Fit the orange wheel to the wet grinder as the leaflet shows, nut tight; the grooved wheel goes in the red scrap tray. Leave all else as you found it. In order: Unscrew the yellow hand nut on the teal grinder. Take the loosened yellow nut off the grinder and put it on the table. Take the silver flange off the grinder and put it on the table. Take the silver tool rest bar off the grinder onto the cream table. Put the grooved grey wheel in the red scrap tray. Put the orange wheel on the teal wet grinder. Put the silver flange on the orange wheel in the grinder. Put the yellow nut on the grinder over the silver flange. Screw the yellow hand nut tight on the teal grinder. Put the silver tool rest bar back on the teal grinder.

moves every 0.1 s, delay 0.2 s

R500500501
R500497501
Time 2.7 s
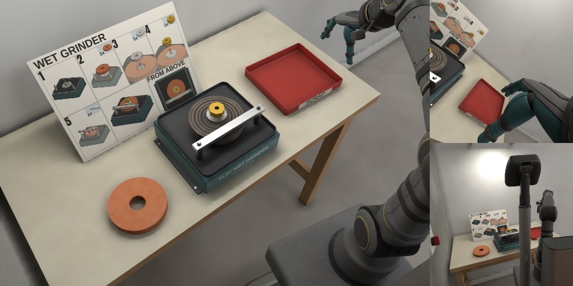C554 R572642424500600500458500591081t513490603i518589604m503589605e588609324

R500490501e500491500
R500481501e500482500
R501474501e500475500
R501472500e500474500
R500476500e500474500
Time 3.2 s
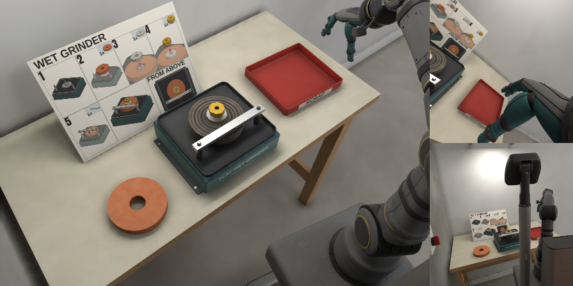C554 R572639424500600500458500591081t513490603i518589604m503589605e588607324

R500484500e500480499
hold
hold
hold
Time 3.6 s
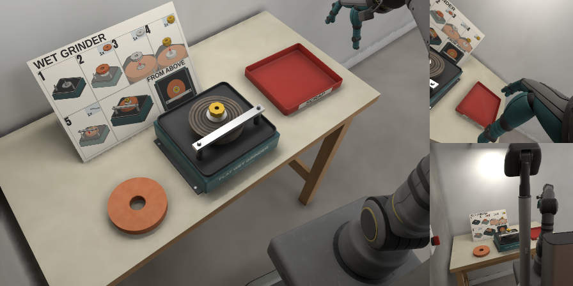C554 R572631424500600500458500591081t513490603i518589604m503589605e588598324

R500499501
B505499500
B518496500
B532492500
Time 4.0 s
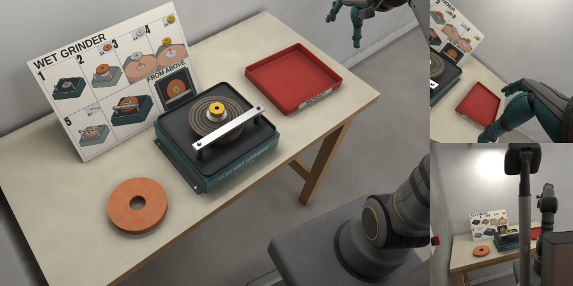C554 R572630424500600500458500591081t513490603i518589604m503589605e588597324

B539490500
B536490500
B524493500
hold
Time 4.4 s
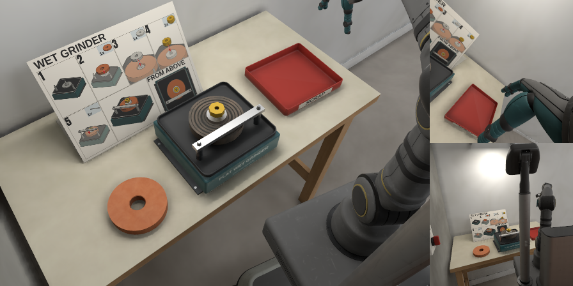C554 R569631438500600500458500591081t513490603i518589604m503589605e585597336

hold
hold
hold
hold
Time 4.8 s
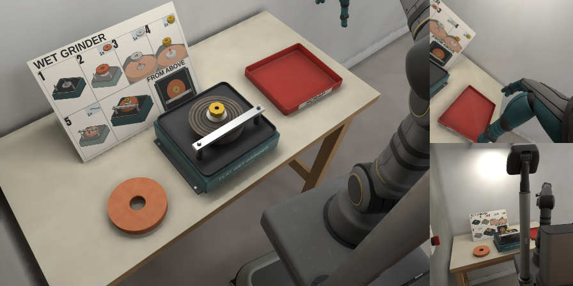C554 R569630441500600500458500591081t513490603i518589604m503589605e585597342

hold
hold
hold
Ri501500500
Ri502500500m501500500
Rm502500500
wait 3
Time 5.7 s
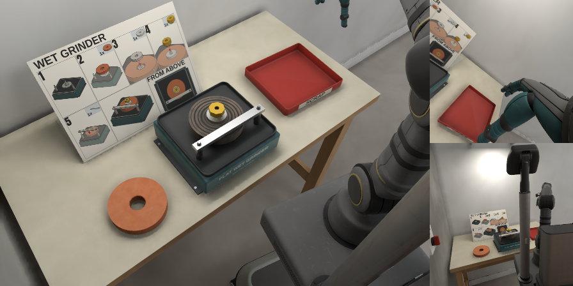C554 R569630442500600500458500591081t513490603i520589604m505589605e585597342

hold
R496501504500502500500t500501500i500496501m500498500
R490503507500504500500t500507501i500490501m500493500
R479506514500507500500t500512501i500486501m500488500
R470510519500511500500t500515501i500488500m500488500
R459513525500515500500t500512500i500496500m500488500
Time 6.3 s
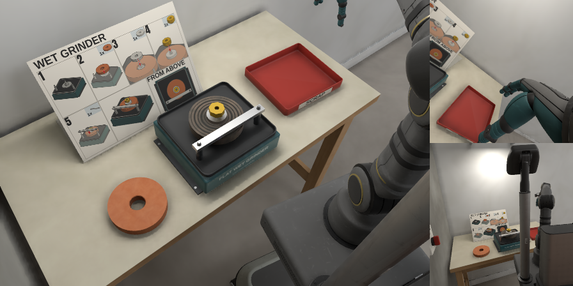C554 R567631443500600500461500592076t513494604i520581606m505585605e584597343

R452516527500518500500t500504500i500496500m500495500
R448518527500520500500t500501500i500501500m500499500
R447519525501522500500t500508500i500496500m500498500
R448519522501523500500t500502500i500499500
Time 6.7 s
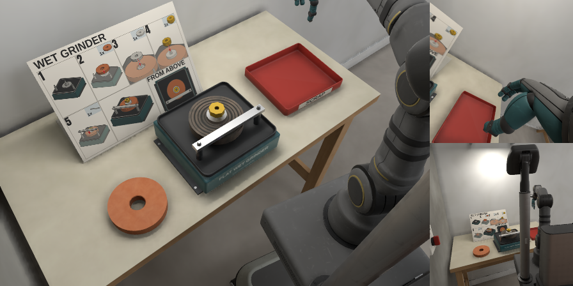C554 R553635451500600499478501598054t513506605i520573606m505573605e582598350

R450519518501523500500t500506500i500497500m500496500
R453519513501523500500t500498500i500499500m500499500
R456520508501523500500
R459520503501523500500
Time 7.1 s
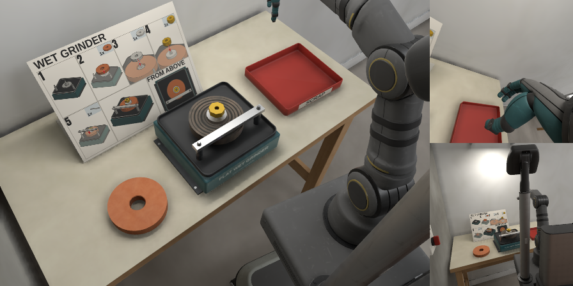C554 R535642458501600499505501600047t513511605i520571606m505570605e575601362

R462519498501523500500
R465519493501523500500
R467519489500523500500
R470519484500523500500
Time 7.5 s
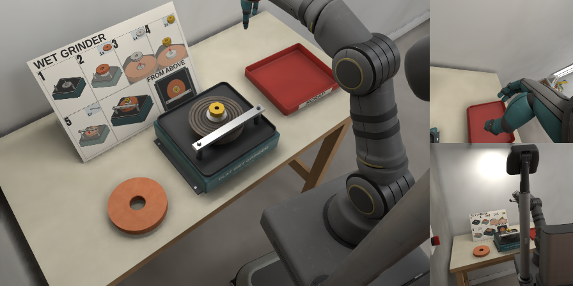C554 R521649459501600500532500595049t513509605i520570606m505571605e564608371

R472519480500523500500
R475519474500523500500
R478520470500522500500
R482519465500522500500
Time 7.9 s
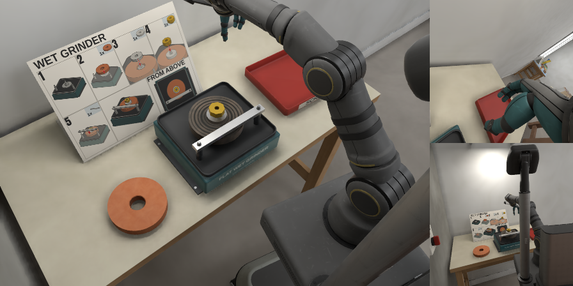C554 R510656453500600500557500582049t513508605i520570606m505571605e554615374

R484519461500522500500
R487519456500523500500
R489519451500523500500
R493519447500523500500
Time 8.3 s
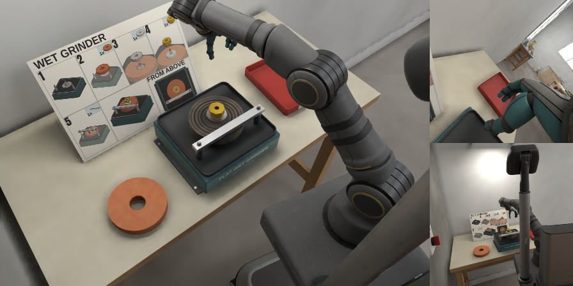C554 R503662440500600500577500564049t513508605i520570606m505571605e547619373

R495518445499522500500
R498516448499520500500
R499513454499517500500
R501510465499512500500
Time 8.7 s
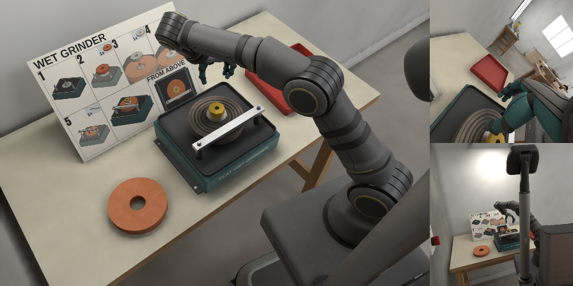C554 R500669422500600501591500541049t513508605i520570606m505571605e544618367

R501506475499508500500
R501503487
hold
hold
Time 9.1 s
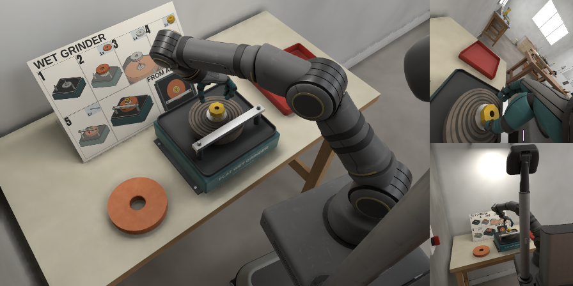C554 R500673410500600500596500528049t513508605i520570606m505571605e544616363

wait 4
R501499501
hold
hold
R503502501
R504506500
R505512500
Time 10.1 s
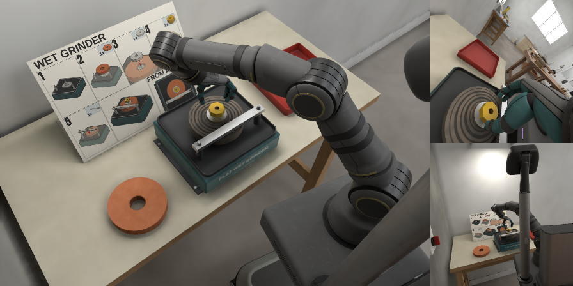C554 R500673409500600500596500527049t513508605i520570606m505571605e544615363

R505516499
R505518499
R504517499
R502513500
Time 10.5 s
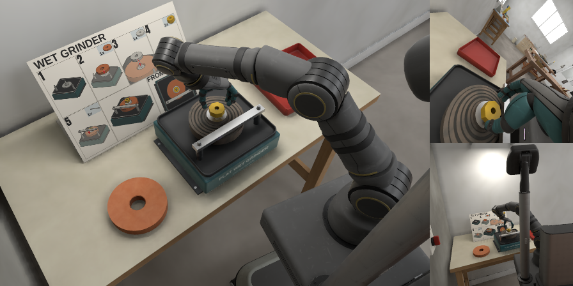C554 R502677409500600500596500527049t513508605i520570606m505571605e545615363

R501508500t500502500i500498500m500497500
R501504501t500508500i500492500m500492500
R501502501t500511500i500489500m500488500
R501501501t500511500i500488500m500488500
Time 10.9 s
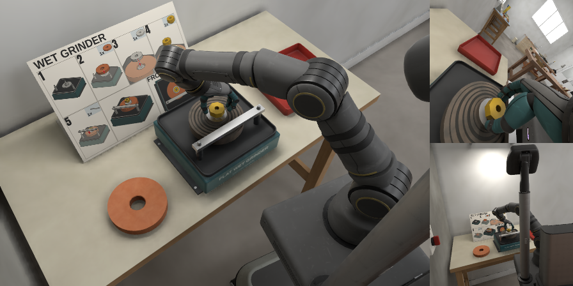C554 R502682409500600500596500527047t513509605i520569606m505569605e544615363

Rt500503499i500499499m500500499
Rt502518496i499494498m500494497
Rt503533488i498486495m499487494
Rt504539484i498482495m499483493
R502499501500497500500
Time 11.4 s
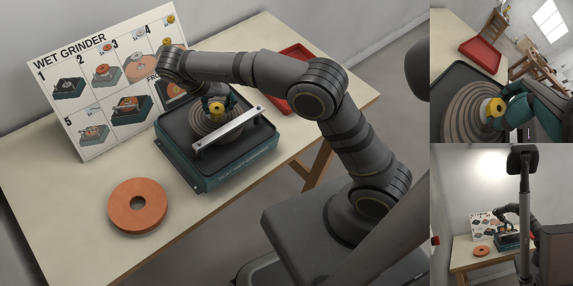C554 R502682409500600500596500527035t513514605i520562605m505562605e544615363

R502499501500478500500t504539484i499479494m500480493
R502499501500455500500t504539483
R502500501500439500500
R502500501500433500500
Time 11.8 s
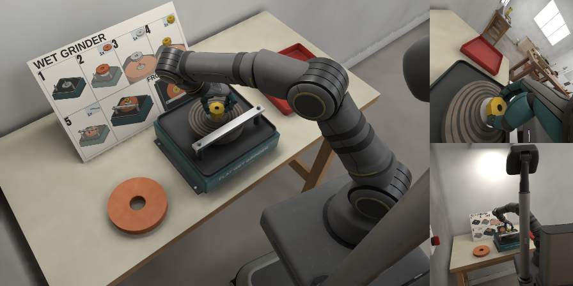C554 R502682409500600500594500534032t513516604i519561605m505561605e545614362

R501500501500431500500
R502500501500430500500
R502500500500430500500
R502500500500432500500t503532489i497485496m499486495
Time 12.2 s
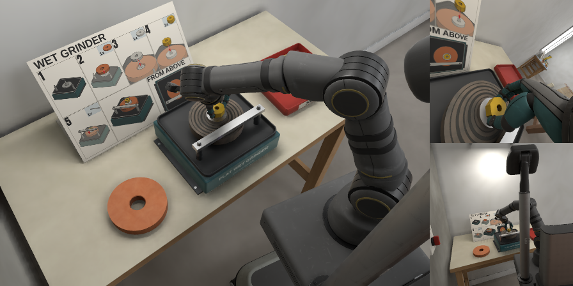C554 R502682409500600499546501589032t513516605i521560605m506561605e558604355

R502500500500441501500t500511498i499495499m499495499
R502501500500451501500t499499500i500499500m500499500
R502501500500459501500i501499500m500499500
R502501500500463500500t499507500i499498500m499498500
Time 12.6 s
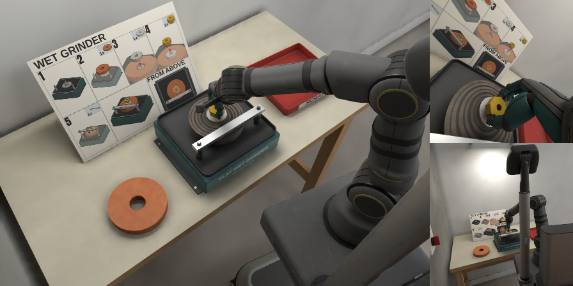C554 R502682409501600499468501595033t514516604i520562605m506562605e572599349

R501500501500465500500t500515498i498494499m499495499
R501500501500466501500t501525494i498487498m499489497
R501500501500466501500t502534488i498480495m499483494
R500500501500460501500
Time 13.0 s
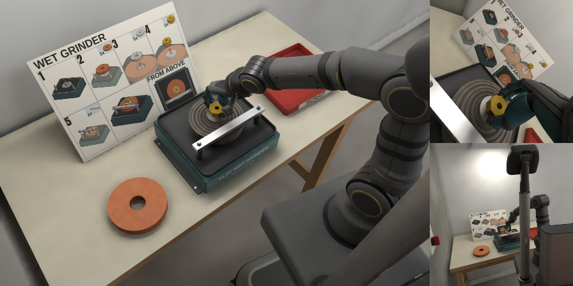C554 R502682409501600500428501570035t514517605i520565606m505563606e576598348

R500499501500453501500t502530489m500483494
R499499501499446501500t501528490i498482496m501484495
R499499501499441502500t501526491i498483496m501485495
R500499501499438502500t500524492i498485497m500487496
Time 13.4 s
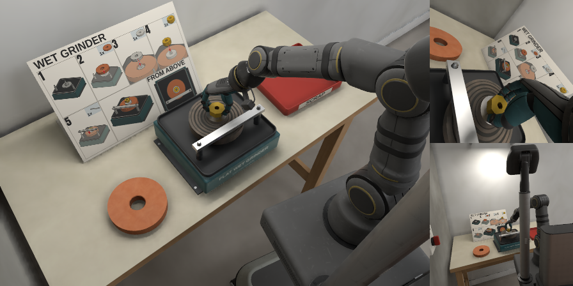C554 R502682409501600501405501531032t514519605i521565605m504563605e575599353

R500499500499437501500t501522494i498488498m500489497
R501499500499437501500t501520495
R501500500499438500500m501490497
R501500500499438500500t501519495i498489498
